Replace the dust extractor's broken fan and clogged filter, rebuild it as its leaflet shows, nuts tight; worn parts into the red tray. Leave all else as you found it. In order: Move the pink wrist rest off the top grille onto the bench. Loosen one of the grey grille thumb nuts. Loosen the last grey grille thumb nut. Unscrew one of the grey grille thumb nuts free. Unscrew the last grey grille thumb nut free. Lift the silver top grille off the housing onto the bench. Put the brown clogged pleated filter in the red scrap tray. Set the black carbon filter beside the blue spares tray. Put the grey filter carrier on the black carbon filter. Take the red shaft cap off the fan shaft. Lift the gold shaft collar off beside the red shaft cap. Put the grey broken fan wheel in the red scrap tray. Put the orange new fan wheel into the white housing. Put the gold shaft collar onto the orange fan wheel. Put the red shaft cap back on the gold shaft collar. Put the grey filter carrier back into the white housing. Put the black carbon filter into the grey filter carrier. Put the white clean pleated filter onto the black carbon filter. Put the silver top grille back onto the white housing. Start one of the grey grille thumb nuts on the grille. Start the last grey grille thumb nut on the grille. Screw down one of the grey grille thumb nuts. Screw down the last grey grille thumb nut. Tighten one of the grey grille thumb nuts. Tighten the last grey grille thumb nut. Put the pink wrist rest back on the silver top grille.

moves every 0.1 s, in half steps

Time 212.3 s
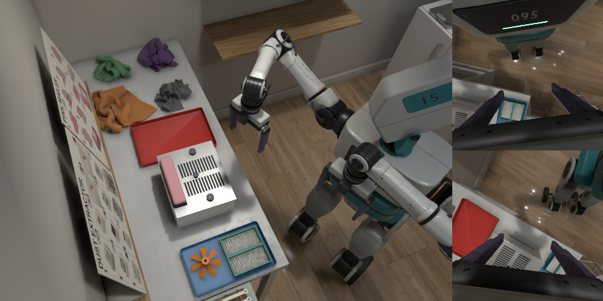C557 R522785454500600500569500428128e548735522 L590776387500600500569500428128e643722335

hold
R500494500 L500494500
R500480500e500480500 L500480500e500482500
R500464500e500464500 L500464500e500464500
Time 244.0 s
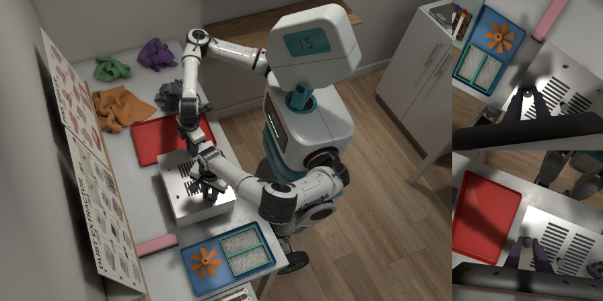C557 R472816458500600500563500423026e476746533 L490816409500600500407500537025e533715357

R500500500500434500500 L500498502500434500500
L500498502500478500500
L500500500
hold
hold
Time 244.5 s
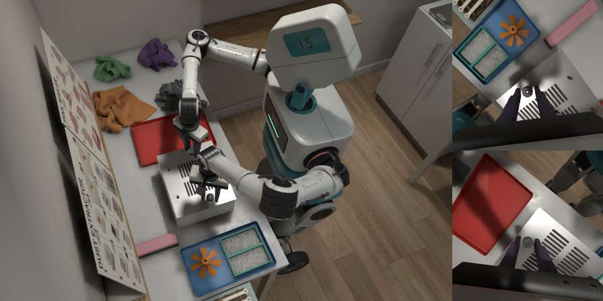C557 R472816458500600500577500436036e476747533 L490816410500600500402500519037e533713359

R500500500500548500500 L500500500500550500500
R500500500500598500500e502488500 L500500500500600500500e495524481
R500500500500614500500 L500500498500614500500
R500500500500616500500 L500500498500616500500
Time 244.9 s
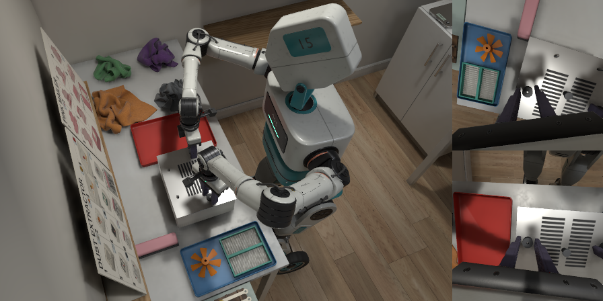C557 R472816458500600500517500401036e476745533 L490816410500600500438500579037e532717355

R500500500500616498500e502488500 L500500500500616500500
R500500500500616498500 L500500500500614500500
R500500500500616500500 L500500500500614500500e498522486
R500500500500616500500 L500502500500616500500
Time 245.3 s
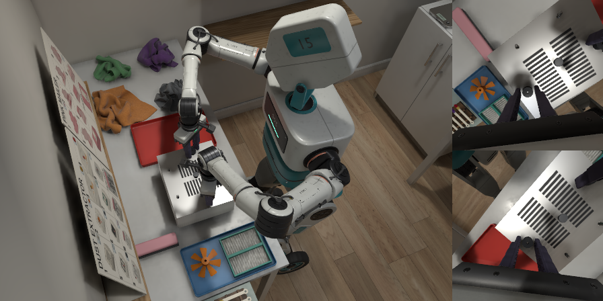C557 R472816458500600500433500425036e477743533 L490816410500600500522500597037e531724351

R500500500500616500500 L500500500500616500500
R500500500500616500500e502486498 L500500500500616500500e497520492
R500500498500614500500 L500500500500616500500
R500498500500614500500 L500500500500616498500
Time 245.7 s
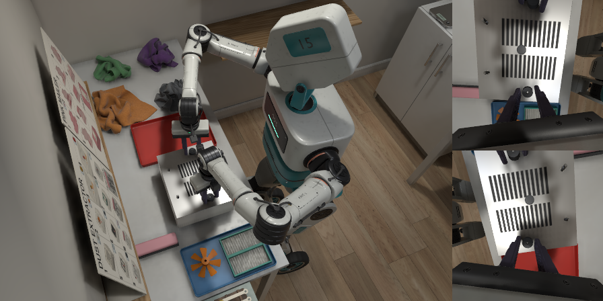C557 R472816458500600500400500505036e477741533 L490815410500600500590500543037e530729349

R500500500500616500500 L500502498500614498500e497518494
R500500500500616500500 L500502500500614500500
R500500500500616500500e505480497 L500500500500616500500
R500500500500616498500 L500500500500616500500
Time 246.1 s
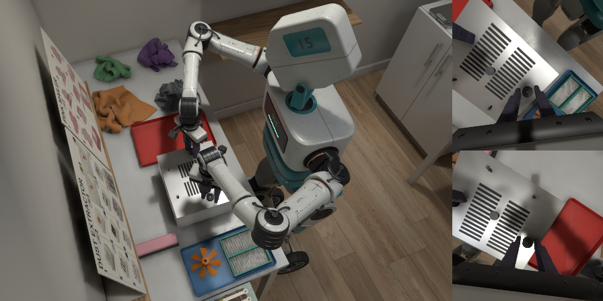C557 R472816458500600500442500581036e478737532 L490816409500600500590500457037e530733347

R500500500500616498500 L500500500500616500500e499514494
R500500500502614500500 L500500500500616500500
R500498500502614500500 L500500500500614500500
R500500500500616500500 L500500498500614498500e498512498
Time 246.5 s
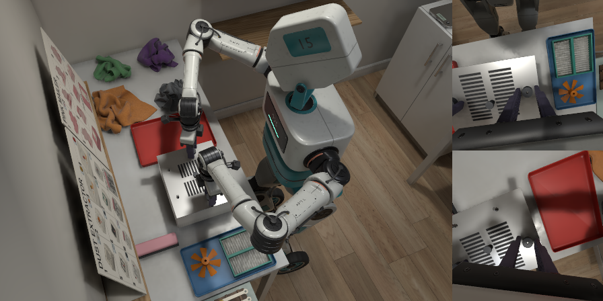C557 R472816458500600500527500596036e478734532 L490816409500600500523500403037e529737346

R498500500500616500500 L500500500500616498500
R500500500500608500463e507476493 L500500500500608500463
R500500500500566500500 L500500500500566500500
R500500500500522500500 L500500500500522500500
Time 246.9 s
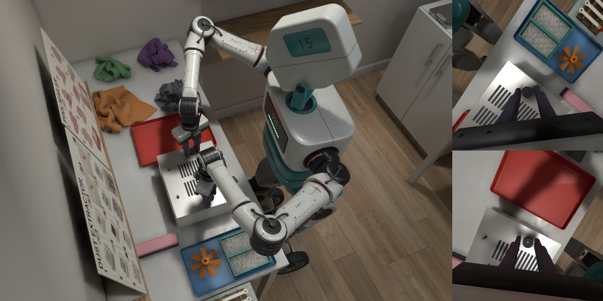C557 R472816458500600500578500562029e480730531 L490816409500600500461500408031e529739346

hold
hold
hold
R498500500500490500500 L498500500500492500500
R498500500500450500500 L498500500500450500500
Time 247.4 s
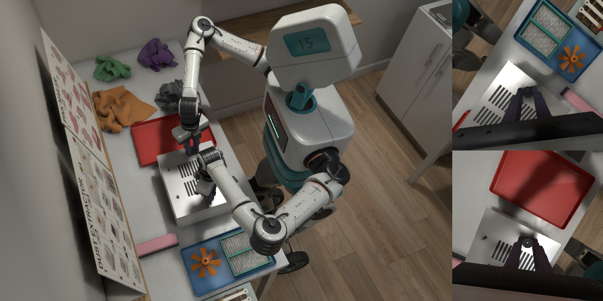C557 R472816458500600500577500564026e480731531 L490816410501600500463500407026e529739346

R498500500500406500500 L498500500500406502500e501486504
R500500500500388500500 L498500498498388502500
R500500500500386500500 L500500498500384500500e503482505
R498500500500384500500 L500500498500384500500
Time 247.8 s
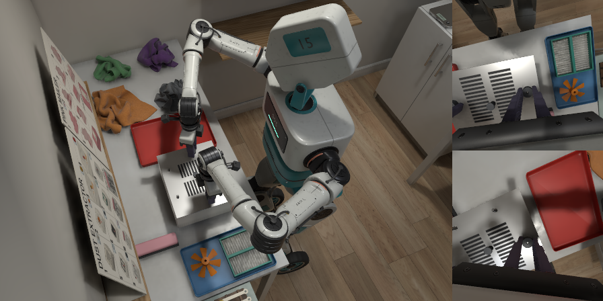C557 R472816458500600500508500600026e478735532 L490816410500600500541500409025e529736346

R498500500500384500500 L500500498500384500500
R498500500498384500500e497510504 L500500498500384500500e501480506
R498500500498384500500 L500500498500384500500
R500500500498384502500 L500500498500384500500
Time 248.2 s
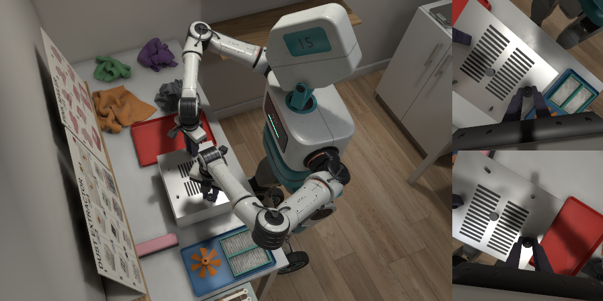C557 R472815458500600500427500568026e477738532 L490816410500600500597500475025e530732347

R500500500498386500500 L500500498500384498500e503480508
R500500500500386500500 L500500498500384500500
R500500500500384500500 L500500498498384500500
R500500500500384500500e498508500 L500500498498384500500
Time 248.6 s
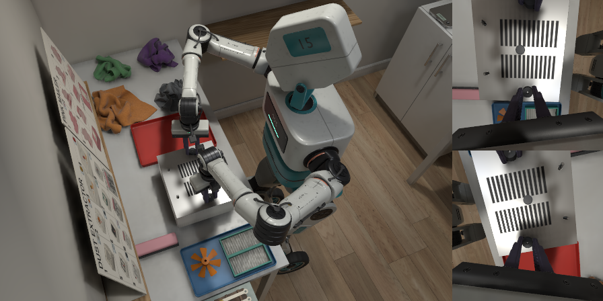C557 R472815458500600500401500486025e477741533 L490816410500600500580500560025e530728349

R498500500500384500500 L500500498500384500500
R498500500500384500500 L500500498500384500500e504474515
R498500500498384500500 L500500498500384498500
R498500500498384500500e500506502 L500500498500384498500
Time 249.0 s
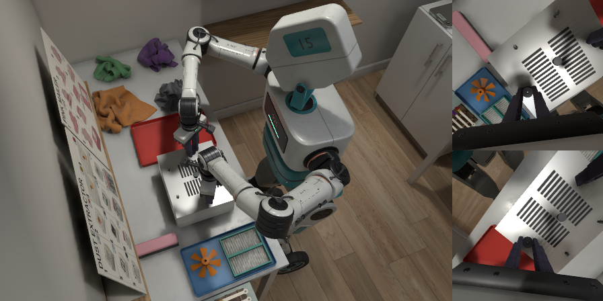C557 R472815458501600500449500414025e476744533 L490816410500600500503500600025e531723351

R500500500500384502500 L500500498500384498500
R500500500500384502500 L500500498498384500500e503470521
R500500500500384500500 L500500498498386500500
R500500500500384500500 L500500498500386500500
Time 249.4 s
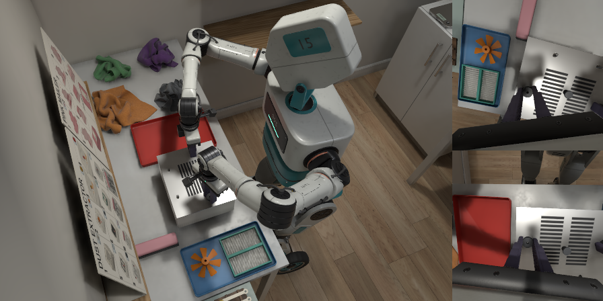C557 R472815458500600500535500406025e476746533 L490815410500600500424500565025e532718355

R500500500498392500512 L500500498500392500512e505468525
R500500500500434500500 L500500498500434498500
L500500498498478500500
R500500500500498500500
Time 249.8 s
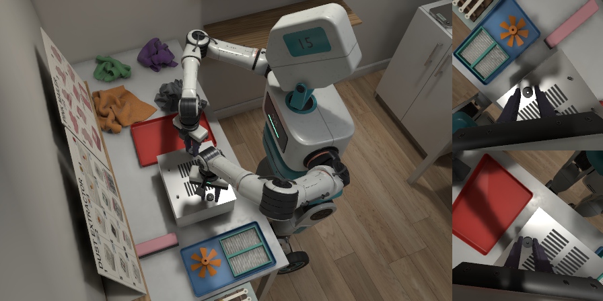C557 R472815458500600500577500436035e476747533 L490816409500600500402500519037e533713358

L500500502500500500500
hold
L500500500
hold
hold
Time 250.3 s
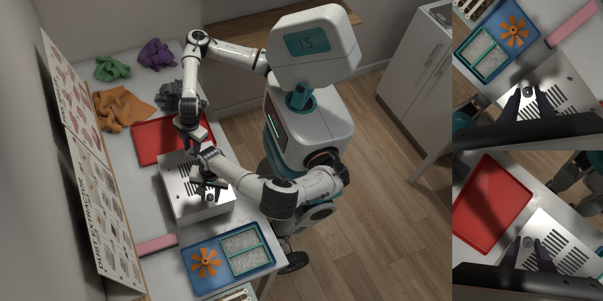C557 R472815458500600500577500436037e476747533 L490815409500600500402500519037e533713358

R500500500500550500500 L500500500500550500500
R500500500500600500500e502488500 L500500500500600500500
R500500500500614500500 L500500500500614500500
R500500500500614500500 L500500500500616500500
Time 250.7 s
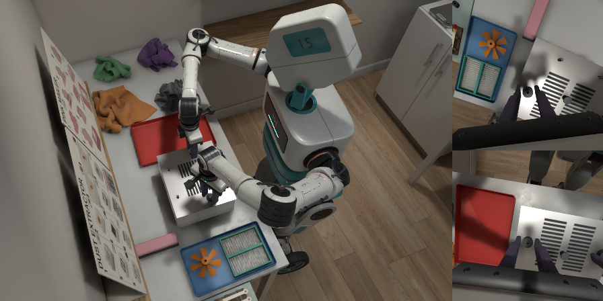C557 R472815458500600500527500404037e476745533 L490815409500600500430500571037e532718355

R500500500500616498500 L500502500500616500500
R500500500500616498500e502486498 L500502500500616500500e496522487
R500500500500616500500 L500500500500616500500
R500500500500616500500 L502498500500614500500
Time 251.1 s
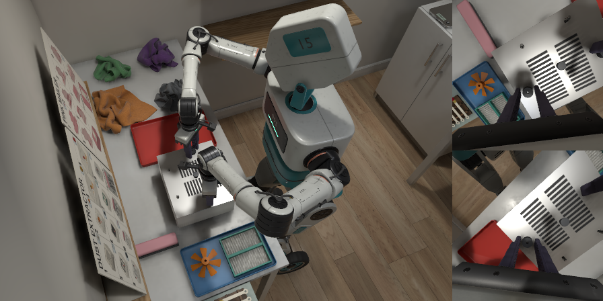C557 R472815458500600500442500419037e477743533 L490815409500600500512500599037e531724351

R500500500500614500500 L500500500500614500500
R500500500500614500500e502486498 L500502500500616500500e497520492
R500500500500616500500 L500500500500616500500
R500500500500616500500 L500500500500616498500
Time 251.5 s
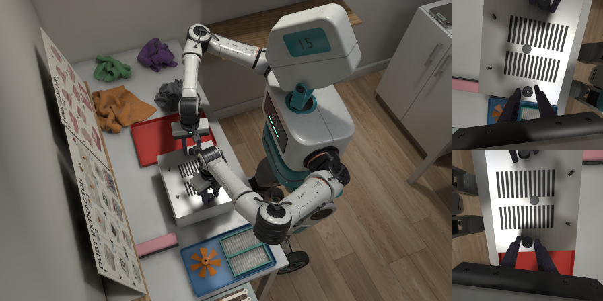C557 R472815458500600500400500494037e477741533 L490815410500600500585500553037e530729349

R500500500500616500500 L500500500500616498500e497518494
R500500500500616500500e505480497 L500500500500614500500
R500500500500616500500 L500500500500614500500
R500500500500614498500 L500502500500616500500
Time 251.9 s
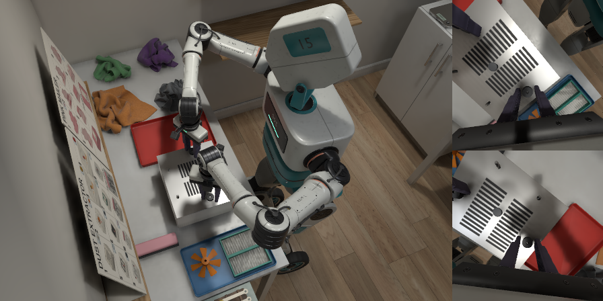C557 R472815458500600500433500574037e478737532 L490815410500600500595500467037e530733347

R500500500500614498500 L500502500500616500500e499514494
R500500500500616500500 L500500500500616500500
R500500500502616500500 L500500500500616500500
R500500500502616500500 L500500500500614498500e499514496
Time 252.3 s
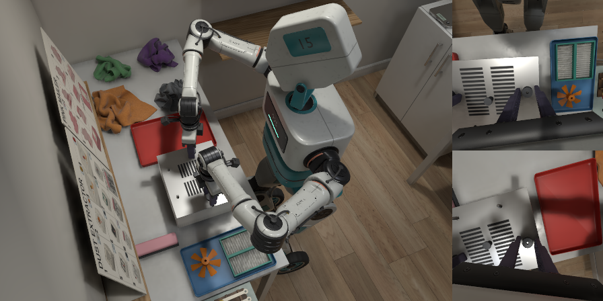C557 R472815458500600500516500599037e478735532 L490815410500600500533500406037e529737346

R500500500500616500500e507478495 L500500500500614498500
R500498500500606500463 L500500500500608500463
R500498500500566500500 L500500500500566500500
R500500500500522500500 L500500500500522500500
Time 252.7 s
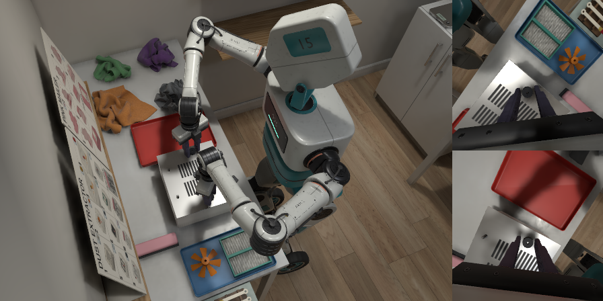C557 R472815458500600500578500563029e479731531 L490816409501600500462500407036e529740346

hold
hold
hold
R498502500500492500500 L500500500500492500500
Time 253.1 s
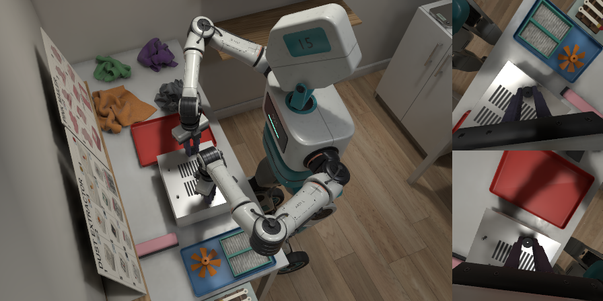C557 R472815458500600500578500563026e479731531 L490815410501600500462500408026e529740346

R498500500500452500500 L500500500500450500500
R498500500500408500500 L500500500498408500500e501484504
R498500500500388500500 L500500500498390500500
R498500500500386500500 L500500500500386500500
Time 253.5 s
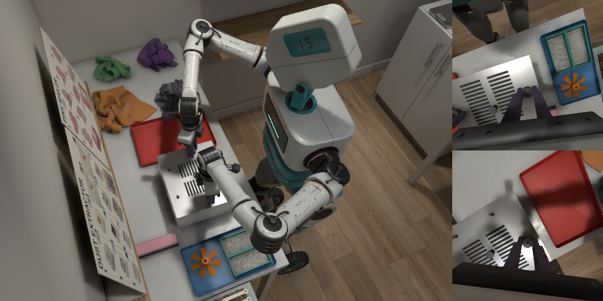C557 R472815458500600500520500598026e479734532 L490815410500600500530500404026e529737346

R498500500498386500500e497512504 L500500498500386500500e501484504
R498502500498386500500 L500500498498386500500
R500500500500386500500 L500500498498386500500
R500500500500386500500 L500500498498384500500e503480505
